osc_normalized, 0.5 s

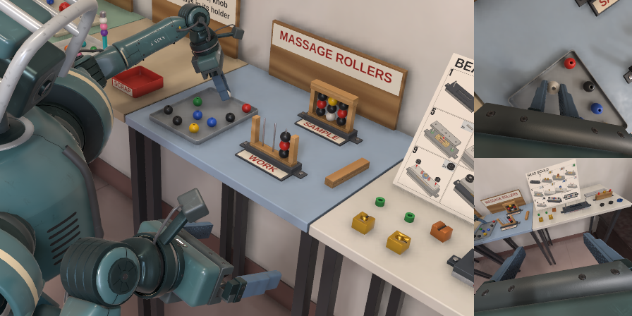R 374 -157 274, 62 66 -42, 73 -68 0, 110. L 309 708 41, 38 0 -92, 2 -100 1, 22. Base. Camera 385 -776 820, -2 84 -55, 100 5 4

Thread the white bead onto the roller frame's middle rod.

[0.000, 0.000, 0.000, 0.000, 0.000, 0.000, -1.00, 0.271, -0.517, 0.363, -0.008, -0.006, -0.435, 1.00, 0.000, 0.000, 0.000]
